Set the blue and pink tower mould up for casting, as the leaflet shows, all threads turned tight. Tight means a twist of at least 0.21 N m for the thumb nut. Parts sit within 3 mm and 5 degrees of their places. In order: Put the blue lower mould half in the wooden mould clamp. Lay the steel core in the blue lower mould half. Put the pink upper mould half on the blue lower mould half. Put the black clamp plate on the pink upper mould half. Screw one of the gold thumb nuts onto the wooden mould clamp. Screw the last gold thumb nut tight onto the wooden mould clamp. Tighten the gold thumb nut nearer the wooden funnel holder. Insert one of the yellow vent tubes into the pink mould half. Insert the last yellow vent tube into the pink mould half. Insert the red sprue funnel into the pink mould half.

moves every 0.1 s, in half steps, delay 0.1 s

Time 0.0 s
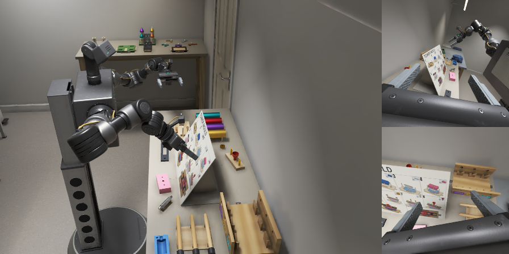C532 R502700528567573514538483409110e419650470 L475694680524507403403499476110e406723765

hold
R500496500 L500496500
R500488500e500488500 L500488500e500488500
R500476500e500476500 L500476500e500474500
R500464500e500464500 L500464500e500464500
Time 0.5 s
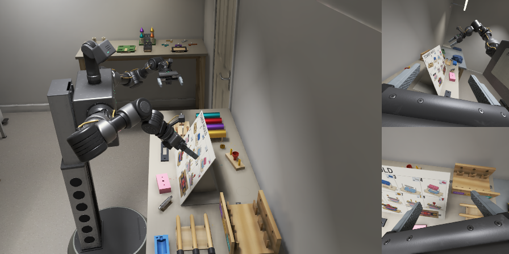C532 R502698528567573514538483409110e418649470 L475692680524507403403499476110e406723765

R499454502e499456502 L497454500e503458500
R499448502e496450502 L499448502e503454500
R500454500e497454500 L500454500e502456501
R500458500e500460500 L500458500e500458500
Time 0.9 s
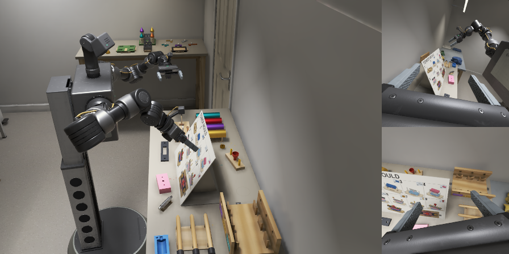C532 R502690528567573515538483409110e418640470 L475684680524507403403499476110e407714765

R500460500e500460500 L500458500e500460500
R500460500e500462500 L500460500e500460500
R498464499e501464498 L500464500e500462500
R500460500e501462498 L500462500e498460499
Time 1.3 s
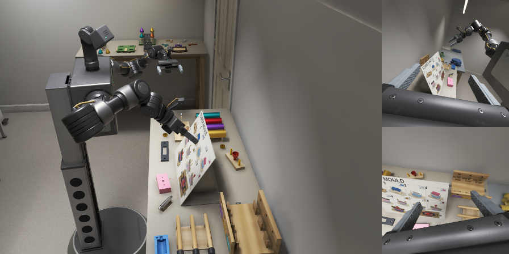C532 R502680528567573515538483409110e418631470 L475674680524507403403499476110e407705765

R500458500e500458500 L500458500e500458500
R500458500e500456500 L500458500e500458500
R500456500e500456500 L500456500e500458500
R500456500e500456500 L500456500e500456500
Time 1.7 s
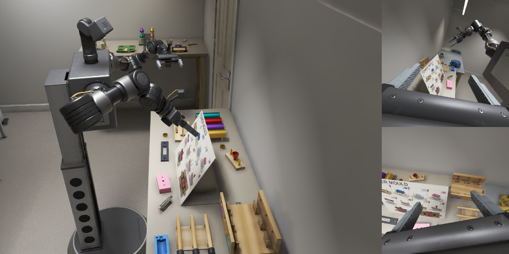C532 R502672528567573515538483409110e418622470 L475666680524507403403499476110e407696765

R500456500e500458500 L498456499e500456500
R500460500e500460500 L498460499e497458500
R500458500e500458500 L500458500e500458500
R500462500e501460498 L500462500e498460499
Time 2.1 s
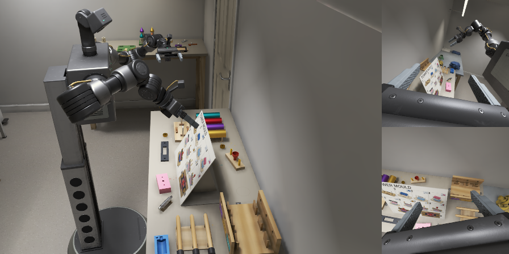C532 R502662528567573515538483409110e418613470 L475656680524507403403499476110e407687765

R500470500e505466497 L500470500e496464499
R499482502e504480498 L500482500e496476499
hold
hold
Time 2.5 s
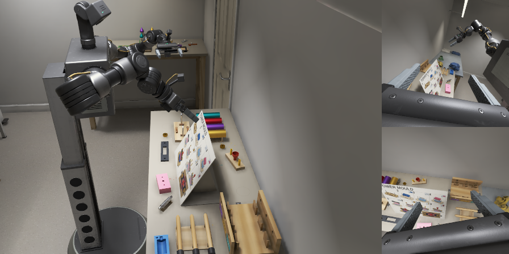C532 R502657528567573515538483409110e419606470 L475651680524507403403499476110e406680765

hold
B500500496
B500500486
B499500474
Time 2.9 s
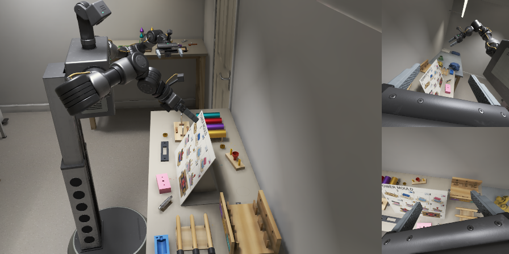C532 R501657528567573514538483409110e418606470 L475651679523507403403499477110e407680765

R498500496 B499500462
R498500493 B498500453
B498500443
L500500497 B498500435
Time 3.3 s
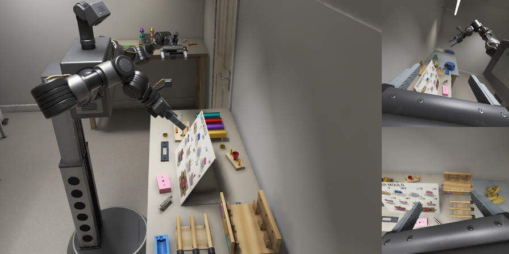C532 R491657515568573507529483406110e402606466 L480651669514507401401499486110e421680761

B498500429
R498500499 B498500425
B498500421
L498498499 B498500420
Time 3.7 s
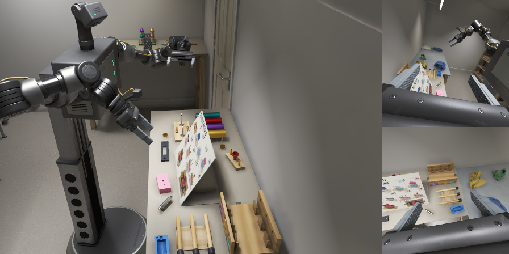C532 R463657490568573492506483402110e370607463 L489651642490507401400499510110e449680748

B497500420
B497500423
B498500427
B498500434
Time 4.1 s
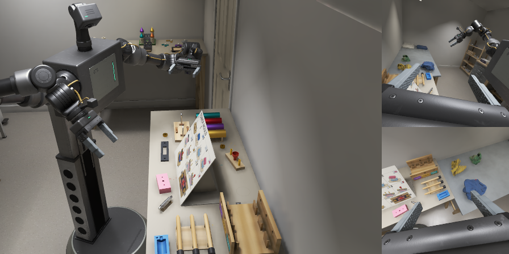C532 R430657472564573476483483403110e333607468 L490651614467507406406499533110e477680726

B498500441
B498500450
B499500459
R502498501 L500500503 B499500470
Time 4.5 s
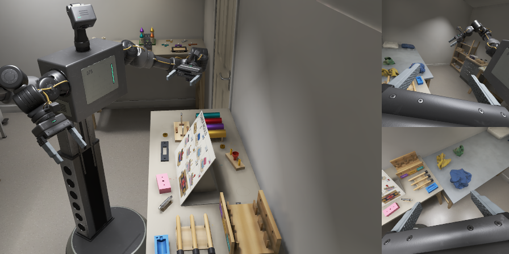C532 R407657465560573467468483407110e306607477 L488651596453507412412499547110e494680706

R503498502 B499500482
hold
R505500504 L502500504 B491500500
R503500502 B477500502
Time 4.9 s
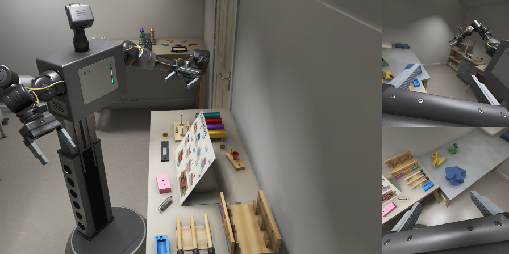C532 R398657464557573463463483409110e297606482 L486651590448507415415499552110e499680699

B462500503
B451500503
L483492509 B443500504
B440500504
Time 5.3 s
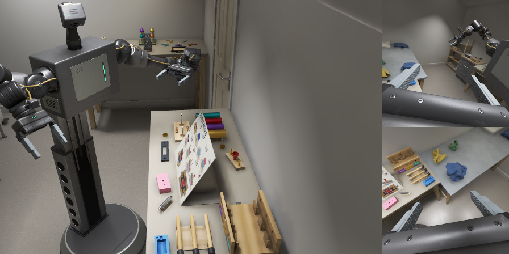C532 R385657473558573464463483408110e287606489 L472651600449507414414499551110e486680707

B442500504
B450500504
B460500503
R507502495 B473500502
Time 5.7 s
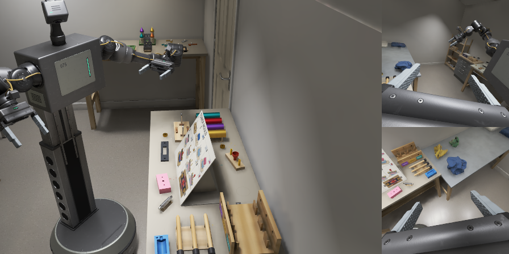C532 R366656486558573464464483408110e268606501 L452650614450507414414499550110e465680722

B488500502
B498500506
B501500514
B501500525
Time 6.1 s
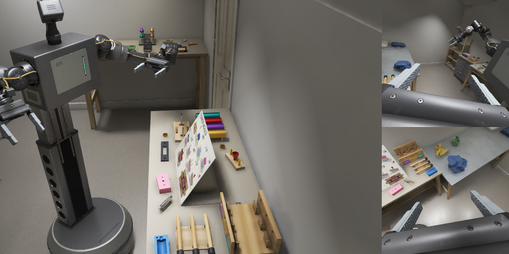C532 R364656489559573465465483408110e263606504 L448650618451507413413499549110e458680726

R502498504 L501500506 B501500536
B500500546
R498496506 B499500553
B499500561
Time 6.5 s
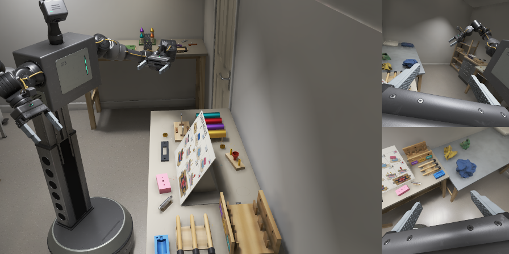C532 R382656494562573472476483404110e277606498 L451651631461507408408499539110e449680738

R504502498 L503500500 B500500568
B501500574
B500500578
B500500579
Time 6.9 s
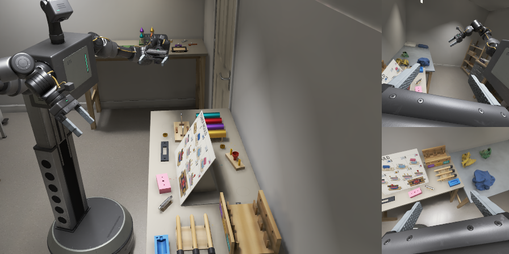C532 R412657507567573485496483401110e307606490 L450651656481507402402499519110e427680760

B500500581
R498498503 B500500582
B500500580
B500500577
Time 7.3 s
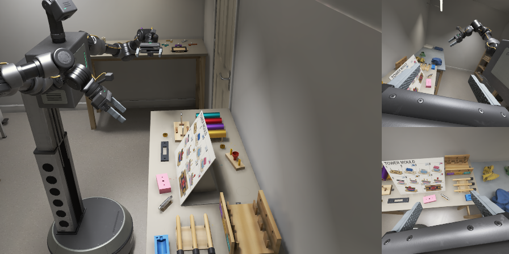C532 R441657530568573501520483403110e344605488 L443651684505507400400499495110e396680779

B500500572
B500500566
R497498498 B500500560
B500500552
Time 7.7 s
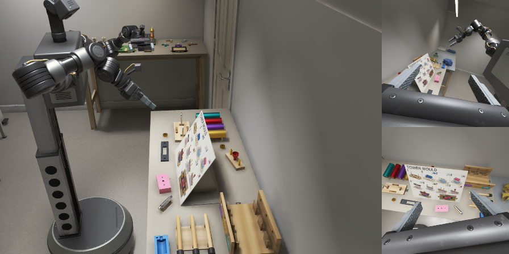C532 R460657553567573514538483409110e376605495 L433651704523507403403499477110e365680790

B500500544
B500500534
R500502497 L502500497 B500500524
B500500513
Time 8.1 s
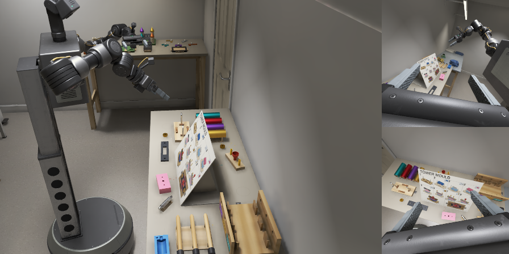C532 R471656572564573523550483415110e396605502 L423651718537507407407499463110e345680793

R498500496 L501500496
hold
hold
hold
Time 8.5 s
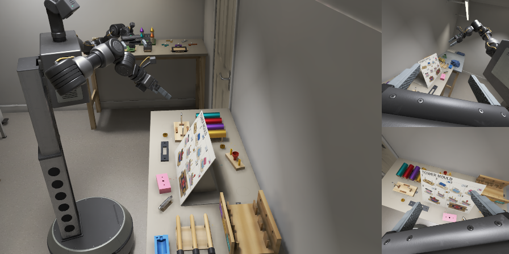C532 R472657573564573524552483416110e399606503 L422651719538507408408499462110e341680793

hold
R512506484500504497462
R526514464498510496500
R542524441499516494500
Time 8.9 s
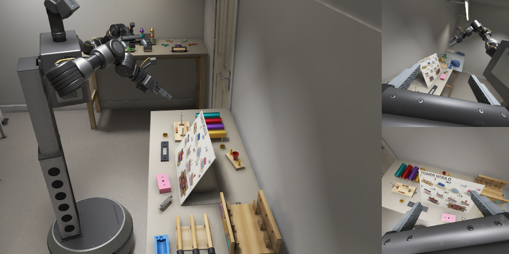C532 R474657571565572523550482415108e399608502 L422651719538507408408499462110e342680793

R553534424498522493500
R549548413499530494500e500554484
R537556409502538497500e484526488
R520562411506542499500
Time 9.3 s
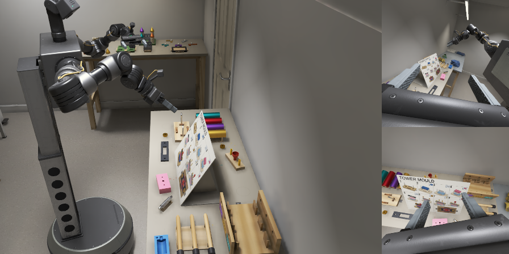C532 R484666555571570511533481408072e400619499 L423651719538507408408499462110e342680793

R506566413507546501500
R499572412509548502500
R493576413509548505500
R492578414511548506500
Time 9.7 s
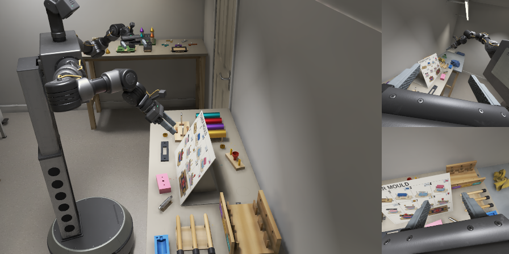C532 R485680537570571491501487401072e396620498 L422651719538507408408499462110e342680793

R488578416511550506500
R485578419511550506500
R484578421511550506500
R482578419511550506500
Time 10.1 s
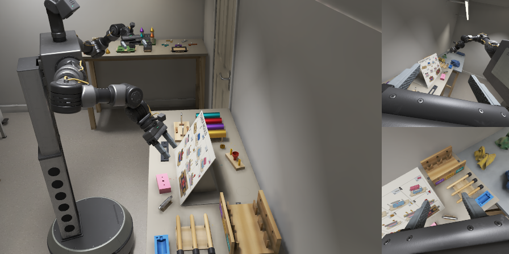C532 R482697519560575474466495406072e398621498 L422651719538507408408499462110e342680793

R482578419511548506500
R484580421512548507500
R483580422512548507500
R483578422511550506500
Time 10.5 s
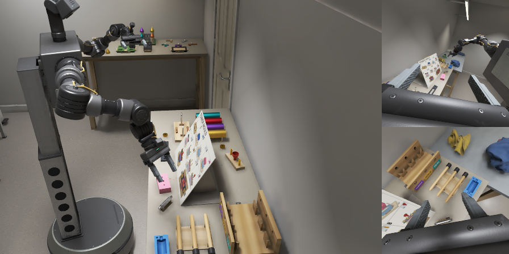C532 R479714502545581462435500424072e402627498 L422651719538507408408499462110e342680793

R482576424511548506500
R482576424511548506500
R482576427511548506500
R482578427511548506500
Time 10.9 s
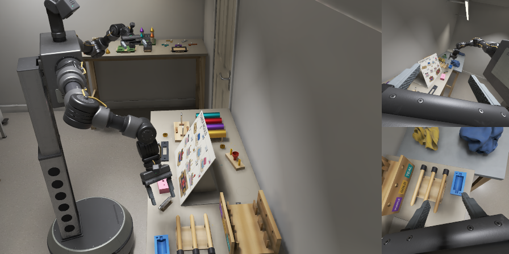C532 R475731485526586456412502452072e407636499 L422651719538507408408499462110e342680793

R483578428511548506500
R487576433511542506500
R489572443507532503500
R494558459503518502500
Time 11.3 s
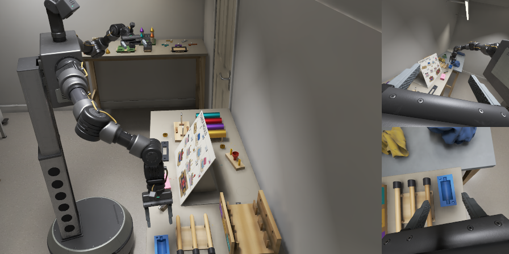C532 R472748470508590458401500483072e414650503 L423651719538507408408499462110e342680793

R500540477
R503518490
R501504498
hold
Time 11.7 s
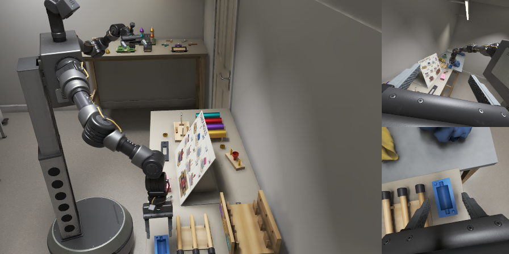C532 R472755466505591458401500488072e418659506 L423651719538507408408499462110e342680793

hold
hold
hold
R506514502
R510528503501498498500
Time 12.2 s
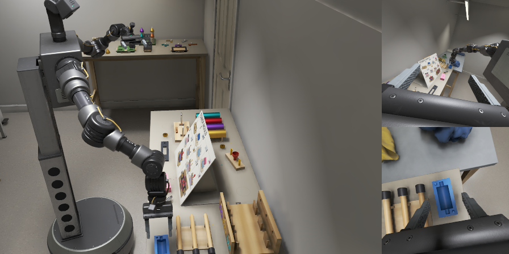C532 R472755466505591458401500488072e418659506 L422651719538507408408499462110e342680793

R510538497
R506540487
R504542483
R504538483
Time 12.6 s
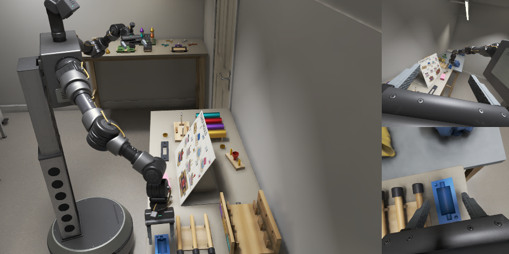C532 R473762465506591459401500487072e420666509 L422651719538507408408499462110e342680793

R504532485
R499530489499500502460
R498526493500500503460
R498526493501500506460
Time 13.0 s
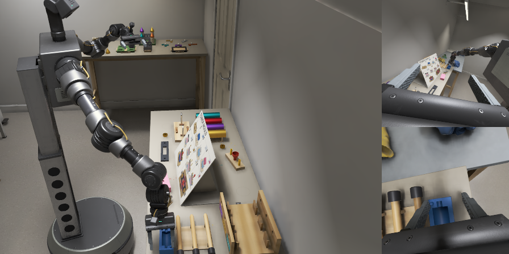C532 R474767462508590458401503487067e423672513 L421651720538506408408499462110e342680793

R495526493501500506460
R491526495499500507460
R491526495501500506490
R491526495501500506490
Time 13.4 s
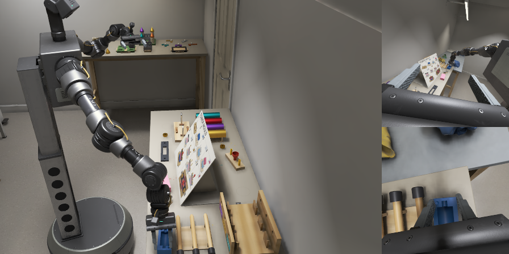C532 R475767462508590458401503487047e423672514 L422651720538507408408499462110e341680793

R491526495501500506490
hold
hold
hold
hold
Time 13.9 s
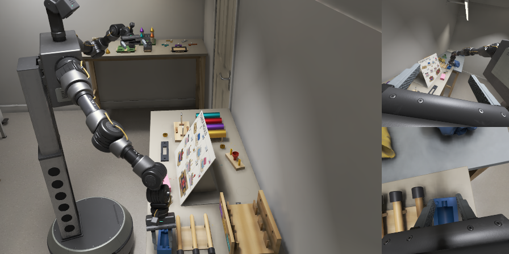C532 R475767462508590458401503487047e423672514 L422651720538507408408499462110e342680793

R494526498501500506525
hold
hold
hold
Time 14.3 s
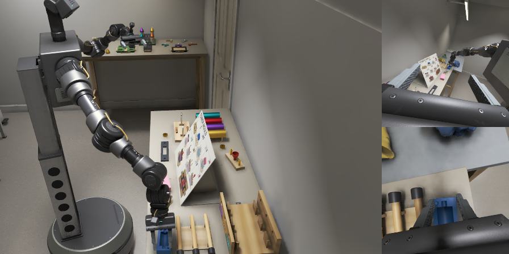C532 R475767462507590457401502488049e423672514 L422651720538507408408499462110e342680793

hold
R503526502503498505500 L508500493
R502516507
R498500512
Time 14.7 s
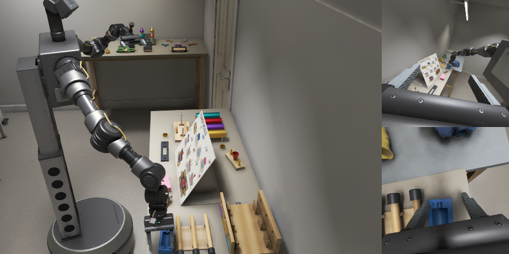C532 R474767461508590458401503487072e423672513 L421651720538507408408499462110e342680793

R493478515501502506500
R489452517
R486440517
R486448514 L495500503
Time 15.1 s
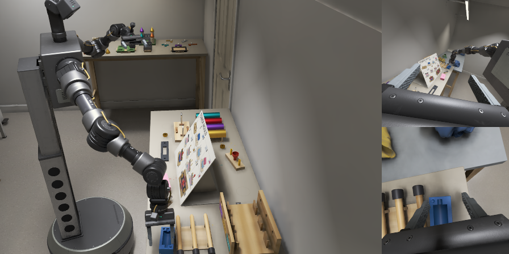C532 R473761464506591458401501488072e420666509 L423651719538507408408499462110e341680793

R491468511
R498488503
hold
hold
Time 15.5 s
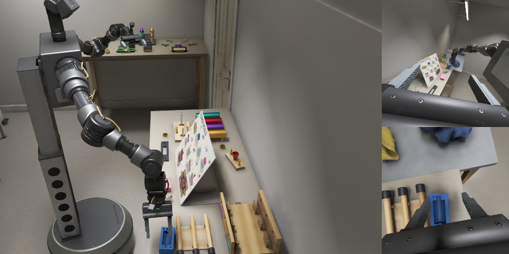C532 R472755466506591458401500488072e417659506 L422651719538507408408499462110e342680793

hold
R493512515500508500500
R486528527500514500500
R483544535500518500500
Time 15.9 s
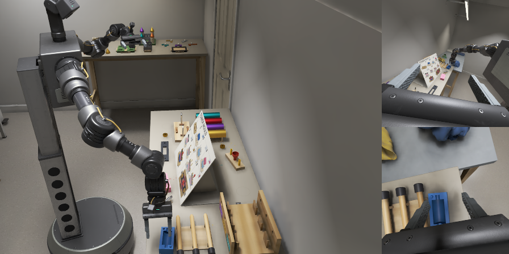C532 R471756467505591458401500490072e418660506 L422651719538507408408499462110e342680793

R481554533500518500500
R483550522500514500500
R485538509 L500500500
R483520502
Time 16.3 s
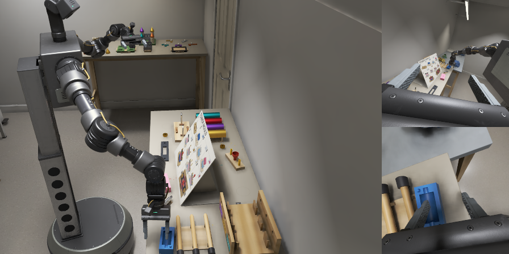C532 R467767473499591458400500502072e419666509 L423651719538507408408499462110e342680793

R476506501
R476498498
R474500500
R474500500
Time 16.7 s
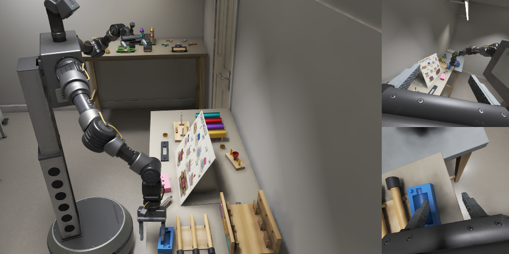C532 R463769473499591458400500502072e417666507 L422651719538507408408499462110e342680793

R478494503
R490476503
R510458503
R540456511
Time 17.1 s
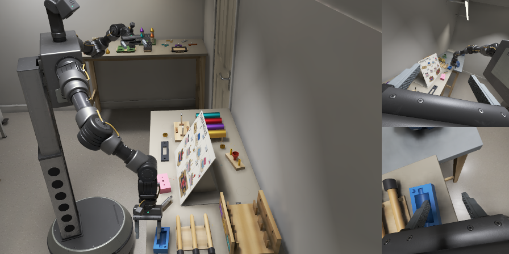C532 R459767474499591458400500502072e414662505 L422651719538507408408499462110e342680793

R558468521
R555480521
R543488514
R522494505
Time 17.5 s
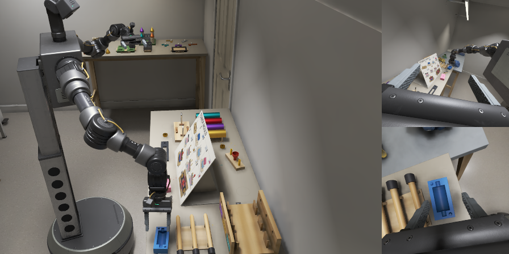C532 R470759477499591458400500502072e418662507 L423651719538507408408499462110e342680793

R506498502
hold
hold
R503514493
